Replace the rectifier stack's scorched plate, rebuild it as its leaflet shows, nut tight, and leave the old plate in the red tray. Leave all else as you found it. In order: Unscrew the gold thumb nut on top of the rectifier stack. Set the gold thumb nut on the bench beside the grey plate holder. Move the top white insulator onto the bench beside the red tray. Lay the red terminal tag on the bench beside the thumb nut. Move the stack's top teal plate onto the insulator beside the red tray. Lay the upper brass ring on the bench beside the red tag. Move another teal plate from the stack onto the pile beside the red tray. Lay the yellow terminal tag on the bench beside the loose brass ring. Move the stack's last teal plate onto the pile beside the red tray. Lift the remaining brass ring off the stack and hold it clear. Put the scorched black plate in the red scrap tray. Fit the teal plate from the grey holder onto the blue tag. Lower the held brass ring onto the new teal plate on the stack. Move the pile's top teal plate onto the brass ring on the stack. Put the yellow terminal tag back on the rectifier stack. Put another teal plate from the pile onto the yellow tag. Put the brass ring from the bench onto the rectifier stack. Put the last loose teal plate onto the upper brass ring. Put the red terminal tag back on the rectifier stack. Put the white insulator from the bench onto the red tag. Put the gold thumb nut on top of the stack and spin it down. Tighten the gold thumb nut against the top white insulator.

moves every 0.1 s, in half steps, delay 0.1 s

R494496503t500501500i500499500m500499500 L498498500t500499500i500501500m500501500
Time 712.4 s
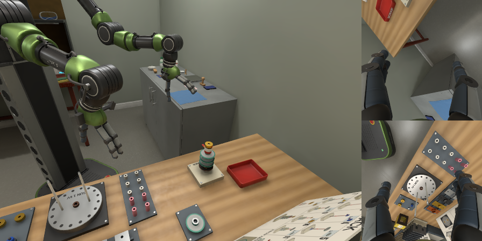C531 R436592363500600500591500457126t500425646i512574647m488574647e378506389 L501584453543588480421548537126t500575645i512426647m488426647e412522495

R507500507495504495500t500509500i500491500m500491500 L504498509497494496500t500491500i500509500m500509500
R527504513486508488500t500512500i500488500m500488500 L514498522493484493500t500488500i500512500m500512500
R547510524478514482500t500511500i500489500m500489500 L522498541490472490500t500489500i500511500m500511500
R559510536473520476500t500510499i500490499m500490499 L522500557488462490500t500489500i500511500m500511500
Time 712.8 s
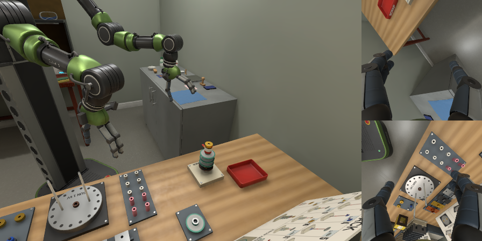C531 R439593363503600496589495455112t500434646i512564647m488564647e378507390 L503584455546586480420550532113t500566646i512436647m488436647e412522496

R566508551471526475500t500511500i500489500m500489500 L522502575486454492500t500489500i500511500m500511500
R569506565471532473500t500511500i500489500m500489500 L516504589485448495500t500489500i500511500m500511500
R567502579472538470500t500512500i500488500m500488500 L508506600483442497500t500489500i500511500m500511500
R563500592474544468500t500511500i500489500m500489500 L500506610482436499500t500489500i500511500m500511500
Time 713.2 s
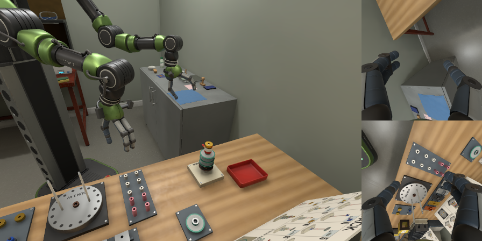C531 R451595371514597478580476445088t500447646i512552647m488552647e377511398 L507585467554583487417555507089t500553646i512448647m488448647e410526502

R554496608480548467500t500511500i500489500m500489500 L488508616482430501500t500489500i500511500m500511500
R546494622484552466500t500511500i500488500m500488500 L477508622481428506500t500489500i500511500m500511500
R535490636490556467500t500512500i500488500m500488500 L464510624479426510500t500489500i500512500m500512500
R521490649497558470500t500512500i500488500m500488500 L453508624480424512500t500488500i500512500m500512500
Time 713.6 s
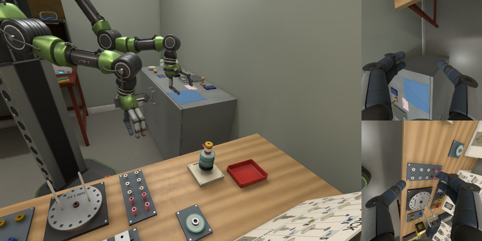C531 R461594388523589462556456430062t500460646i512539647m488539647e374518410 L505587486555583499421553469063t500541646i512460647m488460647e404532510

R506490659505560471500t500504500i500497500m500497500 L443508622478424514500t500488500i500512500m500512500
R492490668511562474500t500510497i500492498m500492498 L432508616479424516500t500494499i500505499m500505499
R477490675518562476500t500504500i500496500m500496500 L422508610479424520500t500482495i500514497m500514497
R463490679523560482500t500510498i500492499m500492499 L415506601478426522500t500494498i500504499m500504499
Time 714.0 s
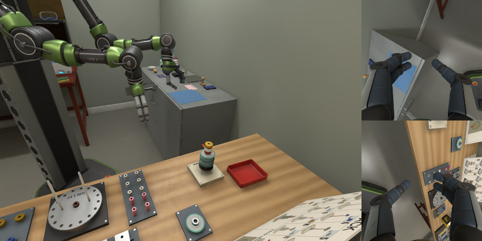C531 R462593414522586455522451416042t500470645i512530646m488530646e368525422 L496588507546588511438540432040t500529646i512472647m488472647e396537518

R449490680528558485500t500520494i500484496m500484496 L409502590478430522500t500486496i500511498m500511498
R439490682533556490500t500504499i500497499m500497499 L403500581478432522500t500506502i500497501m500497501
R431488679535554494500t500495502i500503501m500503501 L401496571478436524500
R424486674538550497500t500488504 L403494560478440524500t500509503
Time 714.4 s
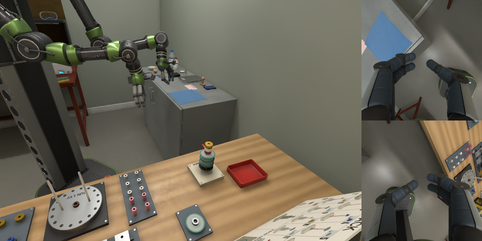C531 R455591444516591462490463408020t500483642i512520644m488520644e360530431 L481589522529595514466524409025t500520643i512479645m488479645e386541524

R420484665541546501500 L407490549480444524500i500497501m500497501
R416484655541542505500 L409488539480448522500
R418482643538538507500 L418486531482454522500
R420480630536532508500 L423486524483460519500
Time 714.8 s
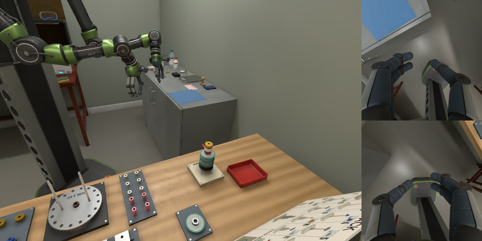C531 R442589471508598480465484408036t500473645i512526646m488526646e351535437 L466588530512599509495509401036t500527645i512474647m488474647e377544526

R427480613532526508500 L434488518485466517500
R436482593528522509500 L443488512488470514500
R453484565522516508500 L459490507492478510500
R470490538 L474492505495488507500
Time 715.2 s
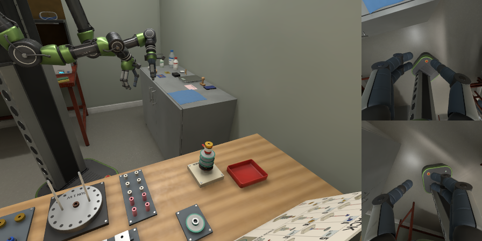C531 R431586490502600496452497412037t500472645i512526646m488526646e344537439 L456586533502600502514501401036t500527646i512474647m488474647e370545526

hold
hold
hold
hold
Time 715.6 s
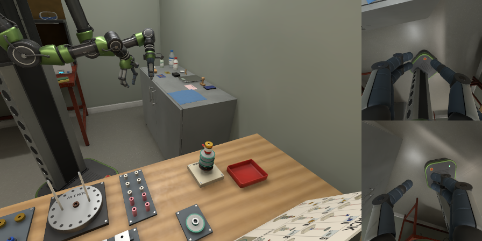C531 R429586493500600500450500414037t500472645i512526646m488526646e343538440 L454586533500600500517500401036t500527646i512474647m488474647e369545526

hold
hold
R493498497 L493496497
hold
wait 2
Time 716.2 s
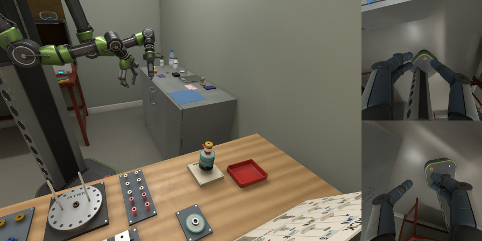C531 R428586493500600500450500413037t500472645i512526646m488526646e342538439 L453586533500600500517500401036t500527646i512474647m488474647e369545526

R498498498
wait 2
B502501498
B507504494
B514507488
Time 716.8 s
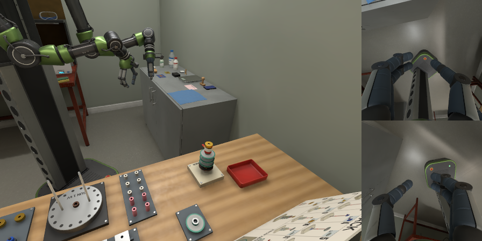C531 R429585493500600500449500414037t500472645i512526646m488526646e343538439 L454585533500600500517500401036t500527646i512474647m488474647e369545526

B521511482
B527514476
B533517470
B539519465
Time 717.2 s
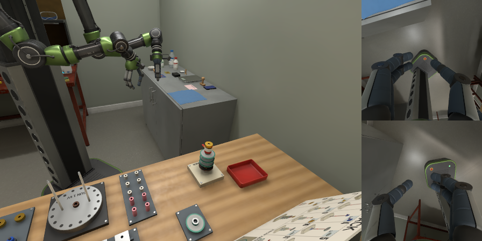C531 R440585486500600500444500417037t500472645i512526646m488526646e350538438 L468585524500600500511500401036t500527646i512474647m488474647e381545523

B544522461
B549524457
B552525454
B555526451
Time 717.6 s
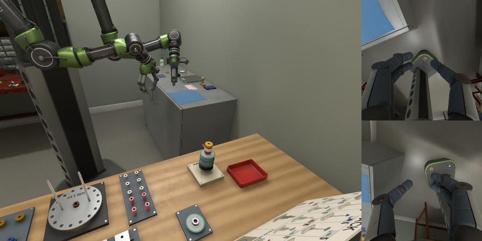C531 R463585470500600500434500425037t500472645i512526646m488526646e366538434 L495585504500600500498500400036t500527646i512474647m488474647e407545515

B558528449
B560529447
B560529447
B560528447
